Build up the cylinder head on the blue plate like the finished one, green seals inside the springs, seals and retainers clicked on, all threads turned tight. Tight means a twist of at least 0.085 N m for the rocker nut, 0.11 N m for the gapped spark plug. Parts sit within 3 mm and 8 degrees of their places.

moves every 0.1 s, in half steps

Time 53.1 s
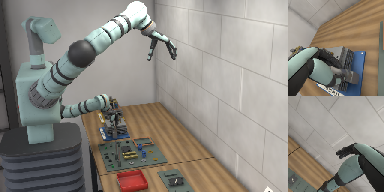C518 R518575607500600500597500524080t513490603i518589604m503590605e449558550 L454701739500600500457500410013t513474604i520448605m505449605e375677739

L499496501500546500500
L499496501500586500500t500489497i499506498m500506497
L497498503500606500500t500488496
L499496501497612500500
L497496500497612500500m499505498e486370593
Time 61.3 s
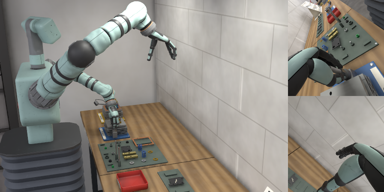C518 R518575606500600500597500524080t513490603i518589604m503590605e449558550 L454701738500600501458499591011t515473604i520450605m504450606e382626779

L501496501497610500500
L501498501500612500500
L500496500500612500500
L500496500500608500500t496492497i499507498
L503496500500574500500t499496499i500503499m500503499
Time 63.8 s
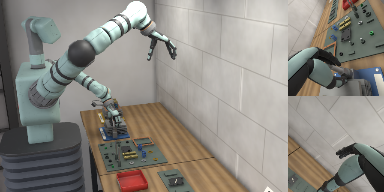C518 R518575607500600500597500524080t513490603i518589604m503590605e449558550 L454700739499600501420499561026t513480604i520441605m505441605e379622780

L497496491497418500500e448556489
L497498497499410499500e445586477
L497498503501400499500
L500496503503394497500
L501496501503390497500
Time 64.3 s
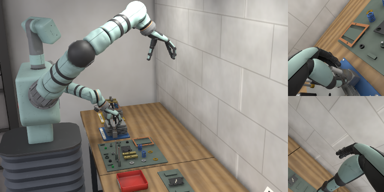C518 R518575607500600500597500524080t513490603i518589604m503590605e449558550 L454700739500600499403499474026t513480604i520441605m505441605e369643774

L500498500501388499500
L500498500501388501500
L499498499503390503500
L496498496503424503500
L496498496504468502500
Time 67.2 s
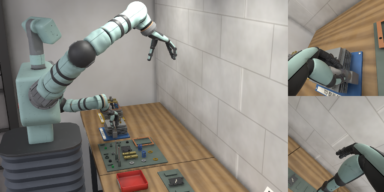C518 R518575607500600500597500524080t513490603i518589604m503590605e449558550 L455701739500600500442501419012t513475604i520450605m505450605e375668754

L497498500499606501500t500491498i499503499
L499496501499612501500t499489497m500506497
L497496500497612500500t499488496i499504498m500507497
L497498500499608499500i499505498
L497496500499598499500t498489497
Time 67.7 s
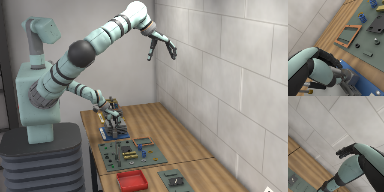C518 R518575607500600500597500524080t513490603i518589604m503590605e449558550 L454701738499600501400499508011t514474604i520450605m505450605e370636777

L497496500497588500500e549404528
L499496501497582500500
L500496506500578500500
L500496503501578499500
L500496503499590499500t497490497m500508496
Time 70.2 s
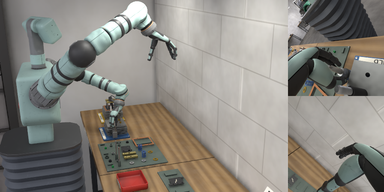C518 R518575607500600500597500524080t513490603i518589604m503590605e449558550 L455700739500600501523499597025t513479604i520442605m505441605e399630775

L496496501499390499500e421478527
L496496501499390499500
L499498501500390500500
L500498500500400500500
L500498497499414499500
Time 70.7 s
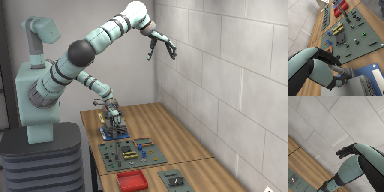C518 R518575607500600500597500524080t513490603i518589604m503590605e449558550 L454700739499600501431498573025t513479604i520442605m505441605e382622780

L497496494499424499500e470494503
L496496493499422499500e452544493
L497498497499416499500e445576483
L499498501500408497500
L499498501501396499500
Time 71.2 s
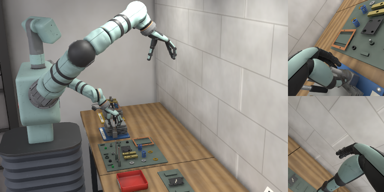C518 R518575607500600500597500524080t513490603i518589604m503590605e449558550 L454700738499600499400499501025t513479604i520442605m505441605e371634777

L500496503503390500500
L500496503503388500500
L500498500503388500500
L499498499503390500500
L497498497504412502500
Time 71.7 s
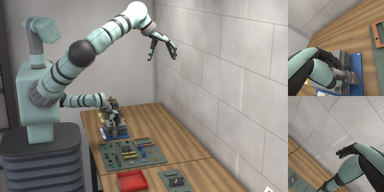C518 R518575607500600500597500524080t513490603i518589604m503590605e449558550 L455700739501600499448499415026t513479604i520442605m505441605e375665757

L496498496503456503500
hold
L496500498501498501500
hold
L499498501
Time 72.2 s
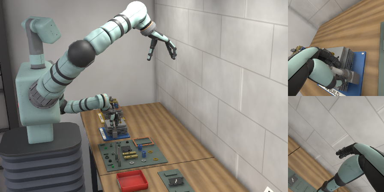C518 R518575607500600500597500524080t513490603i518589604m503590605e449558550 L454700739500600500459500409026t513479604i520442605m505441605e377672747

L500500500
L499504499
L499504499
hold
Lm500500501
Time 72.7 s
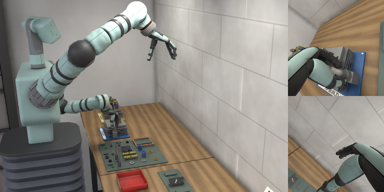C518 R518575607500600500597500524080t513490603i518589604m503590605e449558550 L454701739500600500459500409025t513479604i520442605m505441605e378672748

Lt500498500i500502500m500501501
Lt500495500i500505500m500504501
hold
Lt499496500i500505500m500505500
Lt500501500i500505500m500505500
Lt500502500i500505500m500505500
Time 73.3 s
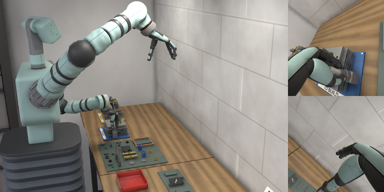C518 R518575607500600500597500524080t513490603i518589604m503590605e449558550 L454701738500600500458500409016t513476605i520448605m505447605e378672748

Li500505500m500505500
L497498500t500498500i499501500m500500499
Lt500492499i499502499m500502499
Lt501488497i498504498m500504498
L497498500500506500500t501487496i499507497m500506497
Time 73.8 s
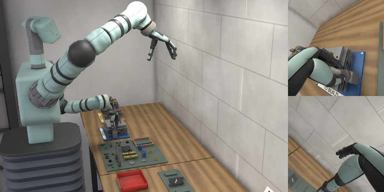C518 R518575607500600500597500524080t513490603i518589604m503590605e449558550 L454701738500600500458500409013t513474604i520450605m505448605e377672748

L497498500500542500500
L499496501500584500500t501488496i499508497m500507497
L497496503499606499500
L497496503499610499500i498506498e472370595
L497496500499612499500
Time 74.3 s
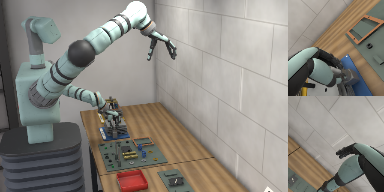C518 R518575607500600500597500524080t513490603i518589604m503590605e449558550 L454701738499600501404500471011t515474604i520451605m506450604e371648771

L497496500497612500500
L497496500497602500500t498488497i499507498m499506498
L497496500499590499500e542408527
L497496500499584499500
L498496504500578500500
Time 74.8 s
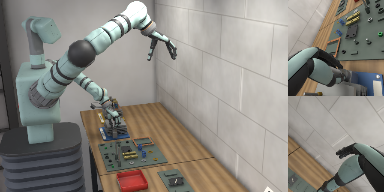C518 R518575607500600500597500524080t513490603i518589604m503590605e449558550 L454702738499600500417499556011t514473604i520451605m505449605e379621781

L500496506501572499500
L501496504500578500500
L501496501497594500500t497489496m500507497
L501496501497606500500
L501496501499610499500
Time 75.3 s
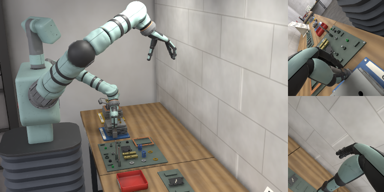C518 R518575607500600500597500524080t513490603i518589604m503590605e449558550 L454701739500600500489500599010t515472604i521450606m505449605e389625779

L501496499500612500500
L500496497500612500500t494490497i498509497
L500496500500594500500t495494498i499506498m500504498
L500496500501552499500t497499500i500501500m500499500
Lt497501500i500499500m500498500
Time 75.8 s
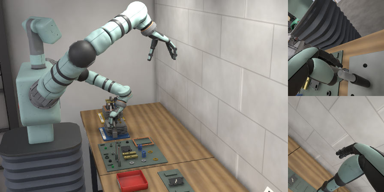C518 R518575607500600500597500524080t513490603i518589604m503590605e449558550 L454701738500600500559500581011t521472604i521448606m505450605e405630772

Lt496502500m500497500
L499496501t496503500i500499499m500497500
Lt497503500i500498499m500496500
Lt497506500i500494499m501493500
Lt497505500i499494499m501493500
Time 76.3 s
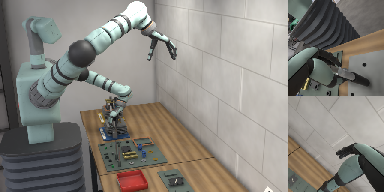C518 R518575607500600500597500524080t513490603i518589604m503590605e449558550 L455701739500600500559500580022t516478604i521443605m505443605e406630772

Lt497503501i499496500m501496501
Lt497501500i500499500
L497496500i500501500m500501500
L499492499m500501500
L499490499500486500500i500501500
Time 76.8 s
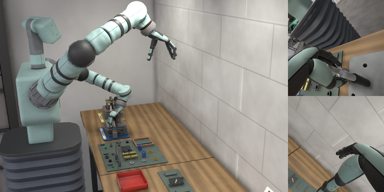C518 R518575607500600500597500524080t513490603i518589604m503590605e449558550 L454700739501600500558500581026t513480604i520441605m506441605e406630772

L499494499500448500500
L497496500500416500500
L496496501500404500500e434484526
L496498501500402500500
L497498500499402499500
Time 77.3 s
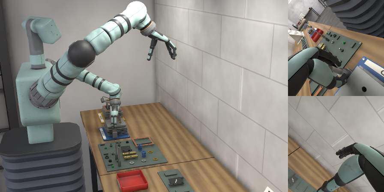C518 R518575607500600500597500524080t513490603i518589604m503590605e449558550 L454700739499600501482499598026t513480604i520441605m506441605e391626778

L500496500499404499500
L500498500499408499500
L499498499500412500500
L497496497499420499500
L496496493497428497500e465522498
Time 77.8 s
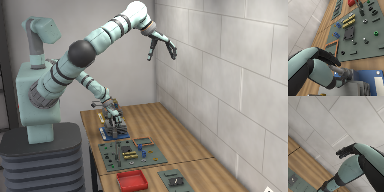C518 R518575607500600500597500524080t513490603i518589604m503590605e449558550 L454700739499600500416499554026t513480604i520441605m506441605e381618781

L497498494499428499500e448568489
L499498501501416499500
L498496504501404499500
L500496503501400499500
L501496501501416499500
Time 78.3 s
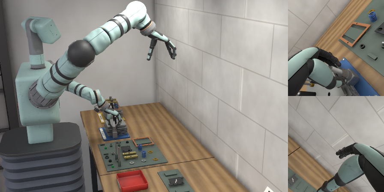C518 R518575607500600500597500524080t513490603i518589604m503590605e449558550 L454700739500600499403500474026t513480604i520441605m506441605e371639775

L500496500503454500500
L499498499503486500500
hold
hold
hold
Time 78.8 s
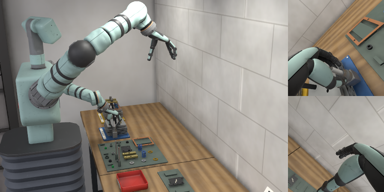C518 R518575607500600500597500524080t513490603i518589604m503590605e449558550 L454700739500600500407500463026t513480604i520441605m506441605e371646772

hold
L497498500
hold
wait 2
L497502497
L497504497t500498500i500502500m500503500
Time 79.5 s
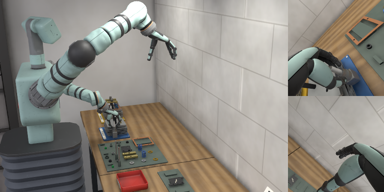C518 R518575607500600500597500524080t513490603i518589604m503590605e449558550 L454701738500600500407500463026t513480604i520441605m506441605e371646772

L497502500t500496500i500504500m500505500
Li500504500m500505500
Lt500496500i500504500m500505500
Lt500497500i500504500m500505500
Lt500499500i500504500m500505500
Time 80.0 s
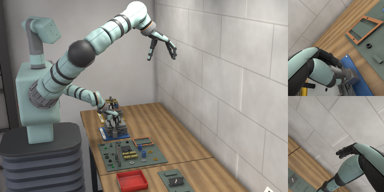C518 R518575607500600500597500524080t513490603i518589604m503590605e449558550 L454701739500600500407500463015t513476604i520447605m506449606e371646772

Lt500502500i500505500m500501500
Lt500496499i499501499m500503498
Lt501488497i499504498m499506497
Lt501481494i499506497m499508496
L499496499500506500500t501486496i499505499m499506498
L499496499500540500500i499505498m500507497
L499498499500578500500
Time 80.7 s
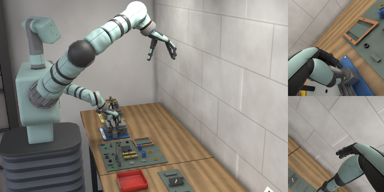C518 R518575607500600500597500524080t513490603i518589604m503590605e449558550 L454701738500600500403500475012t514474604i520448605m505450605e370643774

L499498499500594500500t500486496i499506498
L499496496499596501500t499488496
L497496494499586499500t498488496i499508498
L496496493499576499500t496487495i499510497e552434511
L496496493503574500500t494484494i499513496m500504498e545464504
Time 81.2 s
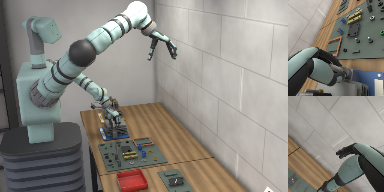C518 R519575608500600500597500524080t513490603i518589604m503590605e449558550 L454702739500600500416500555009t519472604i520446605m505454604e379620781

L496496493503580500500e533506497
L496494493500588500500t491485494
L496494493497594500500t488486494m501501499
L495492491499588499500t491491497i498510497m500499500
L492492491499554499500t494499500i500504499
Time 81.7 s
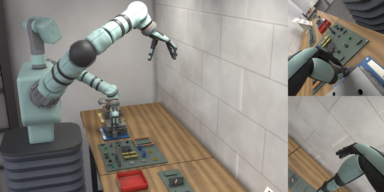C518 R519575608500600500597500524080t513490603i518589604m503590605e449558550 L455702740500600499479501598003t526467602i520445606m504459602e389626779

L492492491500520500500t496503501i501500500
L490492493503506500500t495505502i501500500m500495502
Lt495505501i500499499m500493501
Lt495504501i500499500m500493502
Lt496507500i500496499m500486502
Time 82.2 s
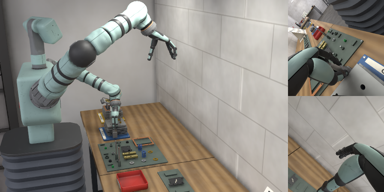C518 R518575608500600500597500524080t513490603i518589604m503590605e449558549 L455702740500600500487500599008t523471603i520442606m504458601e391626778

Lt492510501m500481503
Lt489512501i500498499m501479503
Lt489511501i500501500m502485502
L500498500t491510501m502498501
L501496501t493507501m501504500
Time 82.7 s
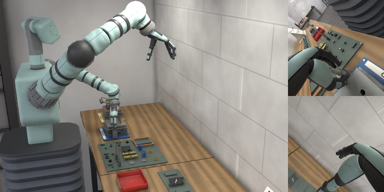C518 R517575607500600500597500524080t513490603i518589604m503590605e449558550 L454701738500600500488500599033t511483604i521440605m505435605e391626778

L501494501500490500500m500506500
L500494500500456500500t501499501
L496494498500422500500t505494500
L493496498500412500500
L496496498501416499500t504495500
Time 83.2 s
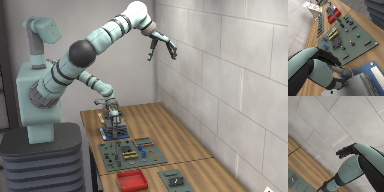C518 R518575607500600500597500524080t513490603i518589604m503590605e449558550 L454701739499600501443499582029t511483605i521441605m505441605e383621780

L497496497499422499500
L500496494497428500500e463522499
L499498496500428500500
L499500501501416499500e451578483
L500498503501406499500
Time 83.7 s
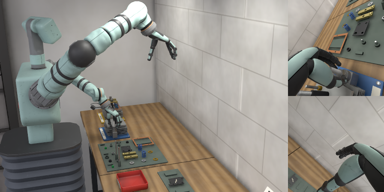C518 R518575607500600500597500524080t513490603i518589604m503590605e449558550 L454701738499600499403499522026t513480605i521441605m505441605e373628779

L500496503501402499500
L500496503503412497500
L499496501503446497500
L500496500503482500500
hold
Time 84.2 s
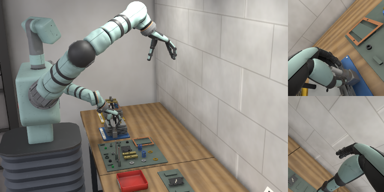C518 R518575607500600500597500524080t513490603i518589604m503590605e449558550 L454700738501600500407500463026t513480605i521441605m505441605e371645773

hold
L494486500
L496472498
L499458499
L499448499
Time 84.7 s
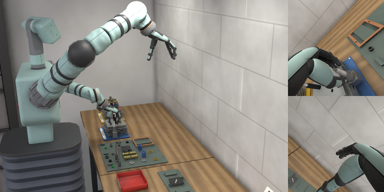C518 R518575607500600500597500524080t513490603i518589604m503590605e449558550 L454695739500600500407500463026t513480605i521441605m505441605e372643774

L499454499
L499466499
L499480501
L497492500
hold
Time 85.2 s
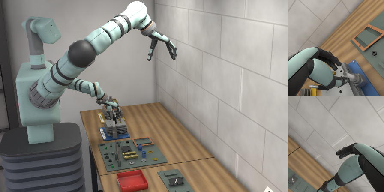C518 R518575607500600500597500524080t513490603i518589604m503590605e449558550 L454688739500600500407500463026t513480605i521441605m505441605e373639776

hold
hold
Le488532484
Le476570463
L499498499e473586448
Le478588439
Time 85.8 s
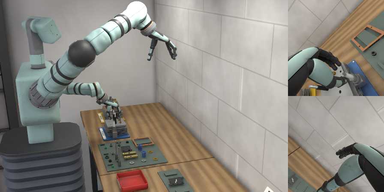C518 R518575607500600500597500524080t513490603i518589604m503590605e449558550 L454688738500600500407500463026t513480605i521441605m505441605e369651769

L497498500e482586429
Le488584420
Le495580414
Le501568411
Le503540442
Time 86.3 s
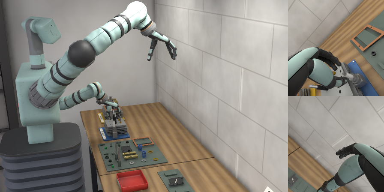C518 R518575607500600500597500524080t513490603i518589604m503590605e449558550 L454688739500600500407500463026t513480605i521441605m505441605e366673747

hold
hold
hold
hold
L500496494500506500500t500504500i499496500m500496500
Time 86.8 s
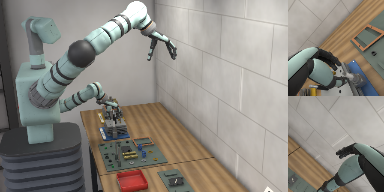C518 R518575607500600500597500524080t513490603i518589604m503590605e449558550 L454688738500600500407500463026t513480605i521441605m505441605e366674745

L503496489500514500500t500510500i499491500m500490500
L506500483500522500500t500515500i500486500m500485500
L508504476500528500500t500518500i500483500m500483500
L511508471499534499500t500516500i500484500m500484500
L509510469499536499500
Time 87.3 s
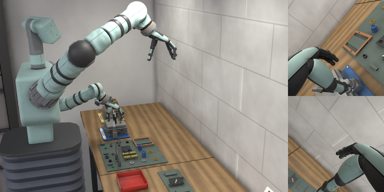C518 R518575607500600500597500524080t513490603i518589604m503590605e449558550 L457689733500600500401500485065t513499605i520421606m505422606e367672748

L509510469500536500500
L512510469500538500500
L512510469499538499500
L511512471499536499500
L509512469500536500500e520496503
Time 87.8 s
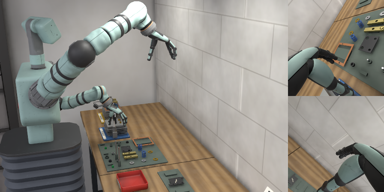C518 R518575607500600500597500524080t513490603i518589604m503590605e449558550 L460693725500600500402500520075t513504605i520417605m505417605e370669752

L511512468500536500500e523498503
L512512469499536501500e527496505
L511512471499536501500
L511512471499538499500
L512514469499538499500
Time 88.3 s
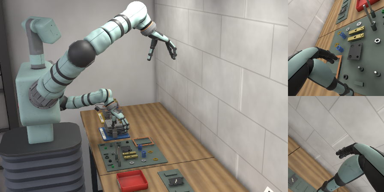C518 R518575607500600500597500524080t513490603i518589604m503590605e449558550 L464697716500600500415500553075t513504605i520417605m505417605e378668753

L511514471500536500500
L509512469500536500500
L511514468500536500500
L512514469499536499500e537502487
L512514469499536499500e537504484
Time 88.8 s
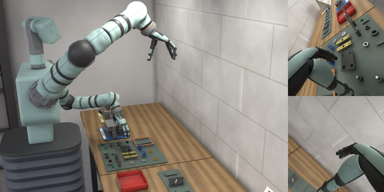C518 R518575607500600500597500524080t513490603i518589604m503590605e449558550 L467702708500600500439500579075t513504605i520417605m505417605e387668752

L509514469500536500500e541500486
L509514469500536500500
L511516471500536500500
L511516471500536500500
L511514473500532500500
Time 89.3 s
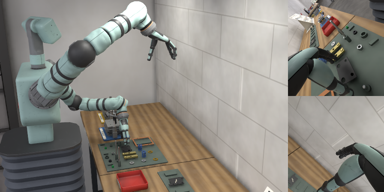C518 R518575607500600500597500524080t513490603i518589604m503590605e449558550 L471707699500600500470500595075t513504605i520417605m505417605e399667748

L508514479500524500500
L503512486500516500500
L500504494499508499500
hold
L496498501500500500500
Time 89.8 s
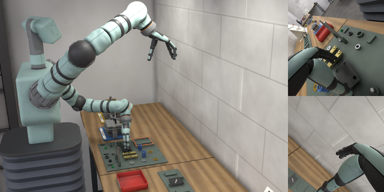C518 R518575607500600500597500524080t513490603i518589604m503590605e449558550 L472710696500600499484501599075t513504605i520417605m505417605e403667745

hold
hold
L500496500
L499504499
L493520496500498500500
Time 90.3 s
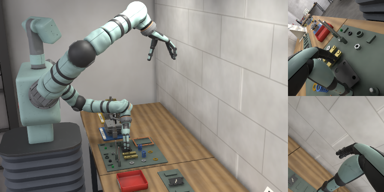C518 R518575607500600500597500524080t513490603i518589604m503590605e449558550 L472711696500600500483500599075t513504605i520417605m505417605e403667745

L490528495501496499500
L493522498
L497512500500500500500
hold
hold
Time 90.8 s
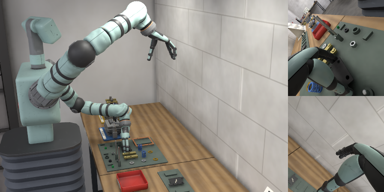C518 R518575607500600500597500524080t513490603i518589604m503590605e449558550 L471716695500600500482500598075t513504605i520417605m505417605e402669743

Lt500499500i500502500m500502500
L497498500t500496500i500505500m500504500
Lm500504500
Li500504500m500505500
Lt500497500i500504500m500505500
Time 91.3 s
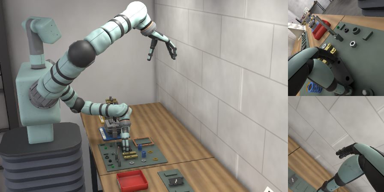C518 R518575607500600500597500524080t513490603i518589604m503590605e449558550 L471716695500600500482500598067t513501605i520422605m505421605e402669743

Lt500501500i500505500m500505500
Lt500499500i501500500m500500499
Lt500494501i500501501m500501500
Lt500490501i500501500m500501500
Lt500492501i499503500m500503500
